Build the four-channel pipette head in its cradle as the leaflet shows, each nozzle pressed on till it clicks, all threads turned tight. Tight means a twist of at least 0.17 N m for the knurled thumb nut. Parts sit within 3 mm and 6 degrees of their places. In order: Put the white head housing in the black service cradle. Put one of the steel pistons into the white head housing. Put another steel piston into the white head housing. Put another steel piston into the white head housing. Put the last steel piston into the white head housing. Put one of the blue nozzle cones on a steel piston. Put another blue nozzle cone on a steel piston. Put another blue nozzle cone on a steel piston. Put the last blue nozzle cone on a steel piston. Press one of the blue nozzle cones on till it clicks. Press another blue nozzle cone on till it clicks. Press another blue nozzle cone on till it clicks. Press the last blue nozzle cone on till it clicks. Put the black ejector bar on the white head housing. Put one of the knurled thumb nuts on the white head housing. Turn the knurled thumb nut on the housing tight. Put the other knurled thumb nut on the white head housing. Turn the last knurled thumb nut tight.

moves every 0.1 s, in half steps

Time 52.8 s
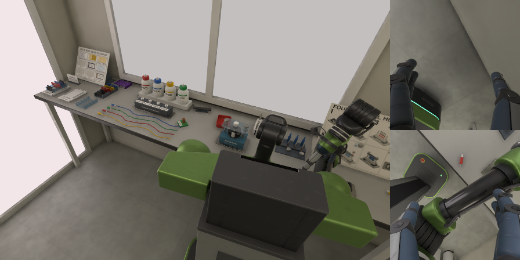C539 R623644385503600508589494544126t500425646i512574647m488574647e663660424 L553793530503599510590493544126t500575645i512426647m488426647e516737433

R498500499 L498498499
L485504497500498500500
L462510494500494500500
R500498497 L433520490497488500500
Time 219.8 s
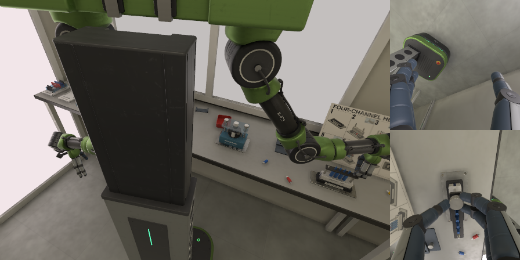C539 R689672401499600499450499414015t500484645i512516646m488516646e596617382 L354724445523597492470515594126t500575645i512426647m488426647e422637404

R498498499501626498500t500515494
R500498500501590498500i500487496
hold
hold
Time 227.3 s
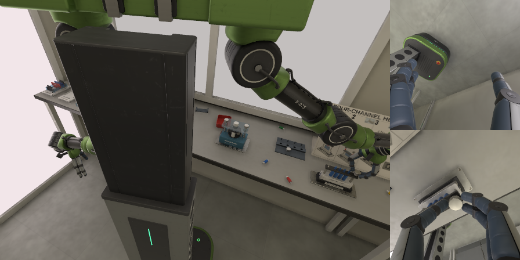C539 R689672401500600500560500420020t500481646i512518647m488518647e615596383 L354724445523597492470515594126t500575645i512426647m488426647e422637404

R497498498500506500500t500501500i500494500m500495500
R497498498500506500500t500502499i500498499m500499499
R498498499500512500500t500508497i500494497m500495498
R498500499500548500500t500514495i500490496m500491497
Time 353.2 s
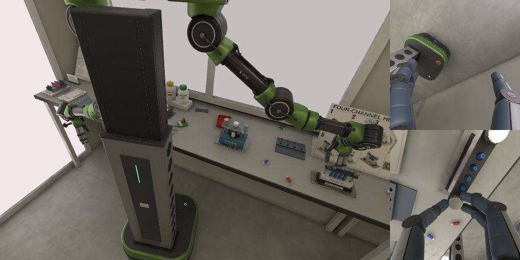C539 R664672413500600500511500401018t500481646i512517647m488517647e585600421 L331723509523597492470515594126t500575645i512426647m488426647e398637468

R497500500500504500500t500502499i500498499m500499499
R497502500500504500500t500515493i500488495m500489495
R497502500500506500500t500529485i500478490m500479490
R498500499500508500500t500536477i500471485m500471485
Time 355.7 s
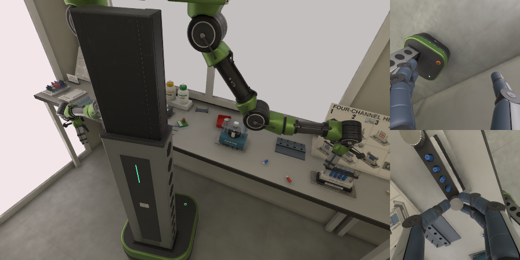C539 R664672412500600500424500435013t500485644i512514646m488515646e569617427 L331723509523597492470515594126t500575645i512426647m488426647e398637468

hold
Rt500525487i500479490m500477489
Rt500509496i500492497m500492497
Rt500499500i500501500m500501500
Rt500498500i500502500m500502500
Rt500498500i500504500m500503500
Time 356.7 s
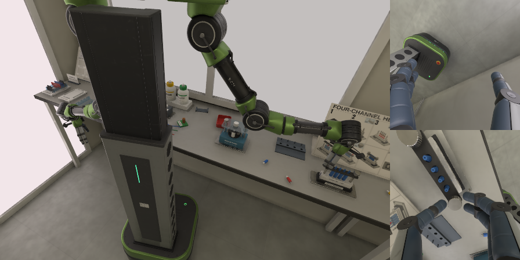C539 R664672412500600500423500436030t500475645i512523646m488523646e568618427 L330724509523597492470515594126t500575645i512426647m488426647e398637468

Rt500499501
R500494500
R500474500
R497448500498500499500
R489422502495498496500
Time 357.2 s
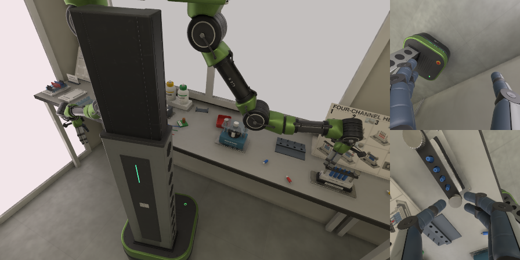C539 R664669412500600500423500436031t500475645i512524646m488523646e569618427 L330723509523597492470515594126t500575645i512426647m488426647e398637468

R474410505492494491500
R456420510483486485500
R438438514477482478500
R427454515473478473500
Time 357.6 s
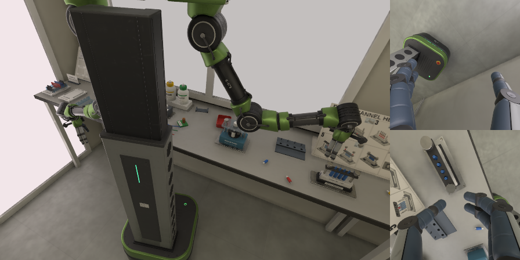C539 R659655414508599491427500431031t500475645i512524646m488523646e561623430 L331723509523597492470515594126t500575645i512426647m488426647e398637468

R423460517471478471500
R423462517474478471500
R427464515474478471500
R436468513479482475500
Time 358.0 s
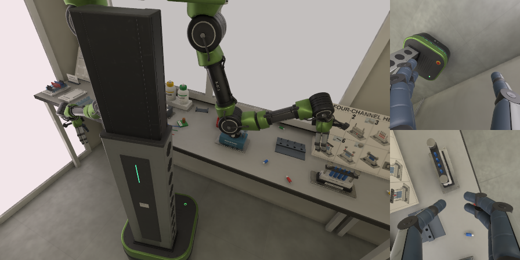C539 R646648416528593478437501422031t500475645i512524646m488523646e543632436 L330724509523597492470515594126t500575645i512426647m488426647e398637468

R448474509483486480500
R469484505491492488500
hold
hold
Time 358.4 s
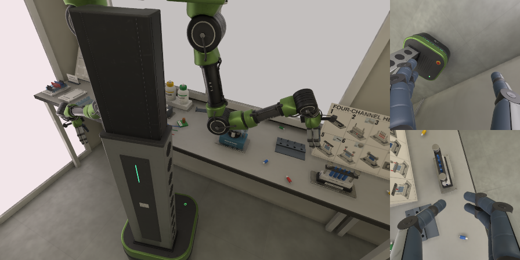C539 R639644418539588473442500418031t500475645i512524646m488523646e534635438 L330724509523597492470515594126t500575645i512426647m488426647e398637468

R501502498500500500500
hold
hold
hold
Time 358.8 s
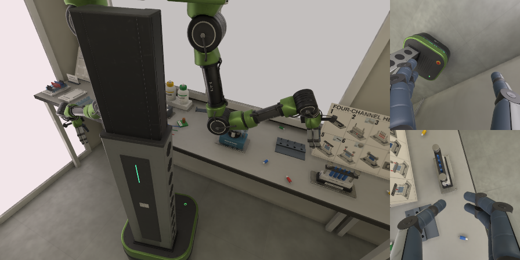C539 R640645418539588473442500418031t500475645i512524646m488523646e534635438 L330724509523597492470515594126t500575645i512426647m488426647e398637468

hold
R500500500
R500502500
hold
hold
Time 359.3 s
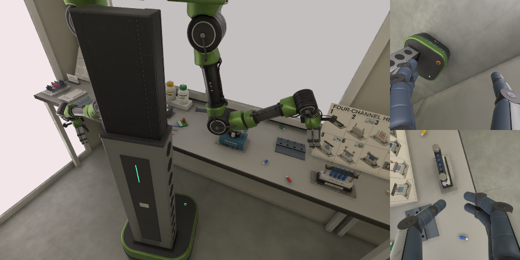C539 R640645418539588473442500418031t500475645i512524646m488523646e534635439 L330724509523597492470515594126t500575645i512426647m488426647e398637468

hold
hold
hold
hold
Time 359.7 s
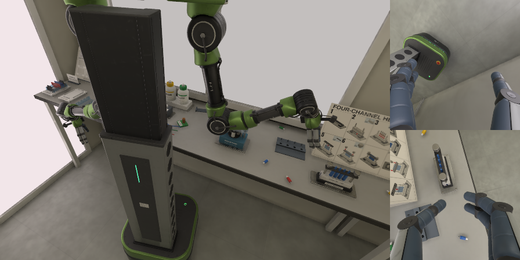C539 R640645418539588473442500418031t500475645i512524646m488523646e534635439 L330724509523597492470515594126t500575645i512426647m488426647e398637468

hold
hold
hold
hold
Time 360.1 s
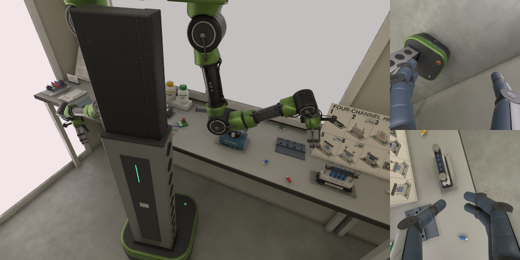C539 R640645418539588473442500418031t500475645i512524646m488523646e534635439 L330724509523597492470515594126t500575645i512426647m488426647e398637468

done
